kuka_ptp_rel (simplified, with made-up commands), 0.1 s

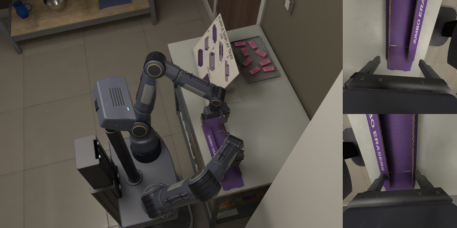R joints -11 34 17 102 -33 59 -44, 435 -74 37, 0 0 -100, 100 0 0, 84. L joints -9 23 7 103 -25 62 -61, 434 155 78, 0 -1 -100, -100 -1 0, 109. Torso joints 446. Base. Camera 118 -613 1545, 6 51 -86, 97 -23 -6

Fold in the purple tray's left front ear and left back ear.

R: PTP_REL {A1 0.01, A2 0.17, A3 -0.08, A4 0.14, A5 -0.12, A6 -0.29, A7 0.11}
R: GRIP(76.3)
L: PTP_REL {A1 0.14, A2 0.35, A3 -0.12, A4 0.24, A5 -0.17, A6 -0.60, A7 0.05}
